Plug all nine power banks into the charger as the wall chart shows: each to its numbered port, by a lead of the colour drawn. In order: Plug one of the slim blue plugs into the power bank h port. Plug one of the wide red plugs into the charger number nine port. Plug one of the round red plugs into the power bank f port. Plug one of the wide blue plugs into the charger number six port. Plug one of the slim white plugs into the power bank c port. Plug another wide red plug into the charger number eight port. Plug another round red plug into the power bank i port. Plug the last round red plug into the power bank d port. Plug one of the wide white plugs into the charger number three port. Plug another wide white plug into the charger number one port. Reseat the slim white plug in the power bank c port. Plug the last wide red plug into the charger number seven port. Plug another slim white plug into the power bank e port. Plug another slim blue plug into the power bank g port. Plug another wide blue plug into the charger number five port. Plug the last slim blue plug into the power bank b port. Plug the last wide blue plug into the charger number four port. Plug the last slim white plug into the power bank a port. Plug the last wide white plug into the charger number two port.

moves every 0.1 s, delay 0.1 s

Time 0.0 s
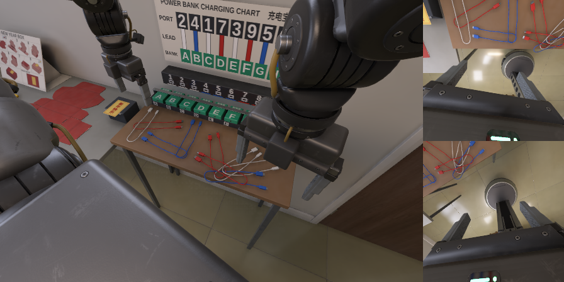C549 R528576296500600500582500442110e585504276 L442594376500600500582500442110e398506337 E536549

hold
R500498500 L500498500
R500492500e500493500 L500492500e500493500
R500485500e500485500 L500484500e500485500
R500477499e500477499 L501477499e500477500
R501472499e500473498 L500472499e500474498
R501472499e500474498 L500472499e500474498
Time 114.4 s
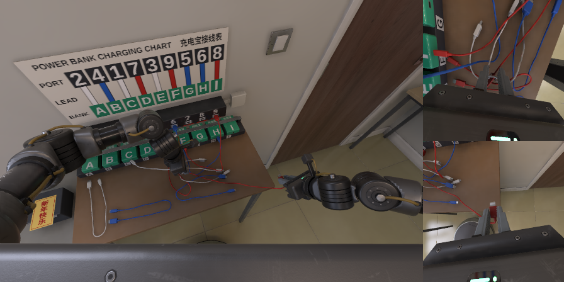C556 R567670323473582550588500547016e648594270 L475684339520598505523500403020e406606313 E500556

hold
hold
hold
hold
hold
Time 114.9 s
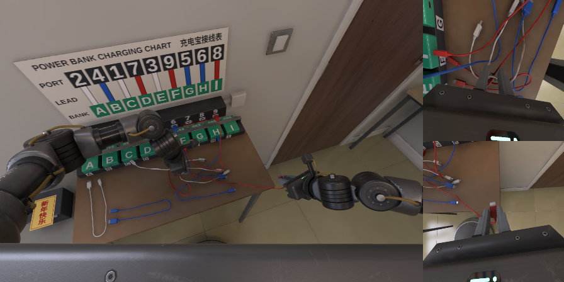C556 R567670323473582550588500547016e648594270 L475684339520598505523500403020e406606314 E500556

R499497508 L500502500
R499494517 L500505500
R499490528 L500507500
R499489534500500500500 L500508500
R499488537 L500508500
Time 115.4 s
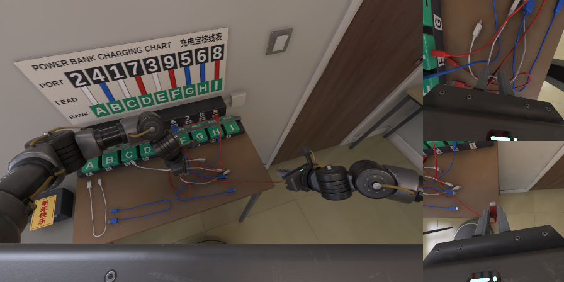C556 R566667332473582550588500548016e646592276 L475686339520598505523500403020e406607313 E500556

R499487538 L500507499
R501487535
R502489531
R505492525
R508495518
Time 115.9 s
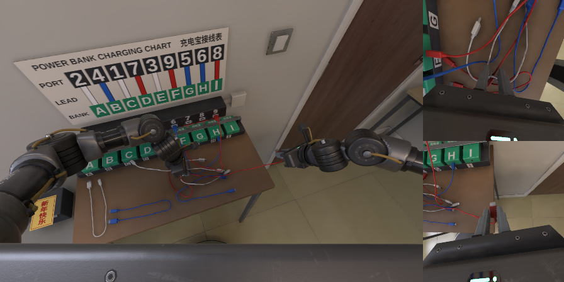C556 R567662347473582550588500548016e643590285 L475688339520598505523500403020e406608312 E500556

R510497513
R511497510
R510498508 L500500500
R508499505
R505500503
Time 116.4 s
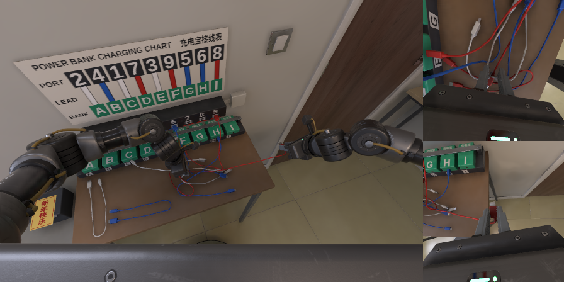C556 R571660353473582550588500548016e643588286 L475688339520598505523500403020e406608312 E500556

hold
hold
hold
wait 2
R499496499
R499493498
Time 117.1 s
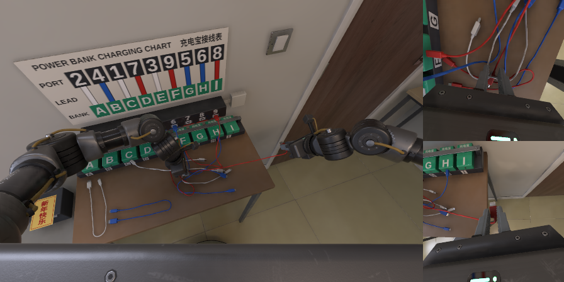C556 R572660354473582550588500548016e643588286 L475688339520598505523500403020e406608312 E500556

R499489498
R499487497e503490503
R498485497
R498486497
R498489497
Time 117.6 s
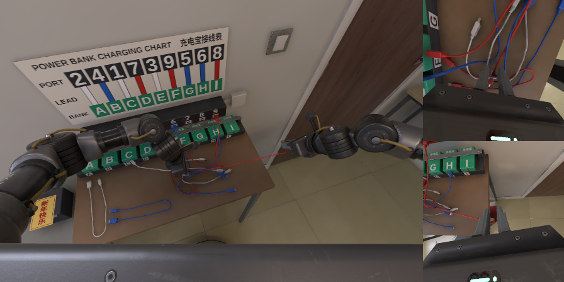C556 R571654352473582550588500547016e644584287 L475688339520598505523500403020e406608312 E500556

R499491498
R499494499
hold
hold
hold
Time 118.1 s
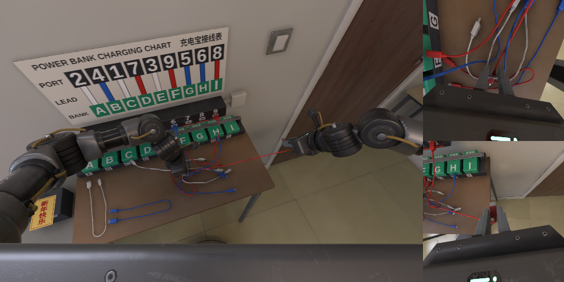C556 R571651352473582550588500548016e645583287 L475688339520598505523500403020e406608312 E500556

hold
hold
hold
R502498499
R503497499
